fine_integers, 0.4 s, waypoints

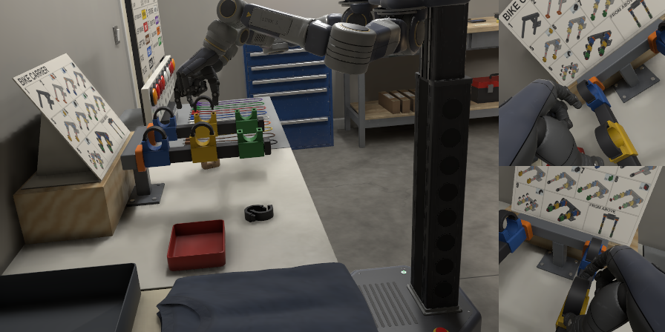R 602 35 234, 0 46 -89, 100 1 0, 33, tips 15 14 124, 15 79 125, 6 45 63, -10 43 56, -22 42 51. L 604 257 282, 0 0 -100, -100 -1 0, 51, tips 15 -2 125, 15 -92 125, 6 -43 74, -10 -41 66, -21 -39 59. Base. Camera 510 1534 560, -2 -94 -34, -100 5 -8
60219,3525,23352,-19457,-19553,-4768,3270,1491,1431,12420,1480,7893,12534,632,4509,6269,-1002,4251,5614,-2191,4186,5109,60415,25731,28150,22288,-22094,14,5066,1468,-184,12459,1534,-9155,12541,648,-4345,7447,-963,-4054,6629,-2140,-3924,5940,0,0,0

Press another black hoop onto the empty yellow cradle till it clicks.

60232,3358,22128,-19419,-19502,-4776,1724,1589,3260,12125,1667,6004,12233,634,4515,6267,-1014,4277,5609,-2122,4098,5165,60418,25703,28168,22290,-22119,-125,5121,1482,-124,12453,1520,-9238,12537,649,-4347,7459,-964,-4057,6643,-2096,-3902,5831,25,31,1
